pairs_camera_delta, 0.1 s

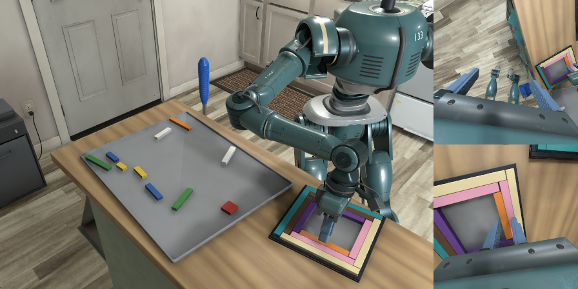R 259 210 890, -12 89 43, -55 31 -78, 24. L 642 -58 789, 0 81 59, -99 9 -12, 110. Base. Camera 1602, 0 -81 -59

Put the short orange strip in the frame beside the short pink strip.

R: position x=-1 y=-13 z=-9 rotation rx=+0.1 ry=+0.0 rz=+0.0 | L: position x=+0 y=+0 z=+0 | base forward=+0 left=+0 turn_left=+0.0
